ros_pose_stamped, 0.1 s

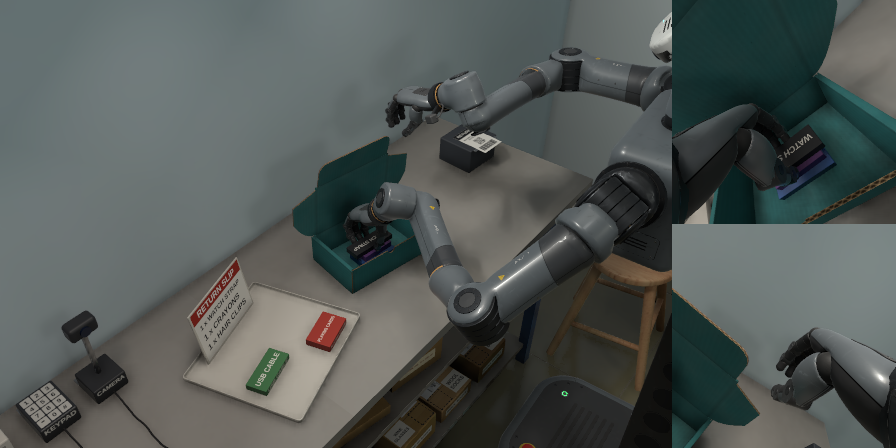R 634 58 275, 33 -3 -94, 94 -10 33, 22, tips 16 28 124, 25 66 125, 6 66 125, -14 66 121. L 602 225 50, 1 -1 -100, -97 24 -1, 36, tips 16 -20 124, 26 -73 124, 6 -72 125, -15 -71 121. Camera -162 1241 1165, 50 -58 -64, -78 -62 -4
right_pose: {position: {x: 0.6337, y: 0.0577, z: 0.2752}, orientation: {x: 0.733, y: 0.659, z: 0.114, w: 0.125}}
right_gripper: {position: 0.0218}
right_thumb: {thumb_x: 0.0164, thumb_y: 0.0277, thumb_z: 0.1238}
right_index: {index_x: 0.0252, index_y: 0.0660, index_z: 0.1249}
right_middle: {middle_x: 0.0056, middle_y: 0.0659, middle_z: 0.1246}
right_ring: {ring_x: -0.0143, ring_y: 0.0665, ring_z: 0.1207}
left_pose: {position: {x: 0.6018, y: 0.2254, z: 0.0501}, orientation: {x: -0.617, y: 0.787, z: -0.006, w: 0.003}}
left_gripper: {position: 0.0363}
left_thumb: {thumb_x: 0.0162, thumb_y: -0.0196, thumb_z: 0.1237}
left_index: {index_x: 0.0259, index_y: -0.0728, index_z: 0.1244}
left_middle: {middle_x: 0.0056, middle_y: -0.0720, middle_z: 0.1247}
left_ring: {ring_x: -0.0147, ring_y: -0.0712, ring_z: 0.1209}

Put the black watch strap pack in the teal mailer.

right_pose: {position: {x: 0.6343, y: 0.0581, z: 0.2747}, orientation: {x: 0.733, y: 0.659, z: 0.114, w: 0.125}}
right_gripper: {position: 0.0214}
right_thumb: {thumb_x: 0.0163, thumb_y: 0.0279, thumb_z: 0.1238}
right_index: {index_x: 0.0253, index_y: 0.0661, index_z: 0.1248}
right_middle: {middle_x: 0.0056, middle_y: 0.0665, middle_z: 0.1241}
right_ring: {ring_x: -0.0143, ring_y: 0.0666, ring_z: 0.1207}
left_pose: {position: {x: 0.6017, y: 0.2253, z: 0.0487}, orientation: {x: -0.617, y: 0.787, z: -0.006, w: 0.002}}
left_gripper: {position: 0.0392}
left_thumb: {thumb_x: 0.0162, thumb_y: -0.0176, thumb_z: 0.1238}
left_index: {index_x: 0.0259, index_y: -0.0748, index_z: 0.1244}
left_middle: {middle_x: 0.0056, middle_y: -0.0740, middle_z: 0.1247}
left_ring: {ring_x: -0.0148, ring_y: -0.0732, ring_z: 0.1209}
